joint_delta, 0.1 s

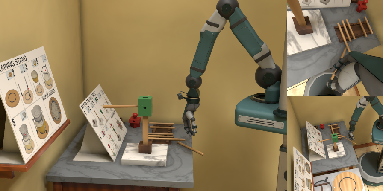R joints -15 27 136 17 51, 355 119 118, -49 35 -80, 65 -47 -60, 24, tips 15 27 124, 21 67 126, 4 66 125. Torso joints 695. Base. Camera -389 1697 754, 52 -81 -26, -84 -54 0

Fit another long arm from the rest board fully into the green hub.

R521517520462639499t500500500i500500500m500500500 B500500500
